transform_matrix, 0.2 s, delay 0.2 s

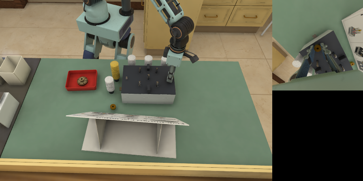R 242 514 125, 0 0 -100, 100 6 0, 27. Camera 838 584 858, -51 -22 -83, -39 92 0
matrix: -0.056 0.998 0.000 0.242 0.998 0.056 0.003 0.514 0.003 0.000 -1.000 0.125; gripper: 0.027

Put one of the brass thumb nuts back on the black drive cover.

matrix: 0.009 1.000 0.001 0.241 1.000 -0.009 0.006 0.515 0.006 0.001 -1.000 0.125; gripper: 0.039
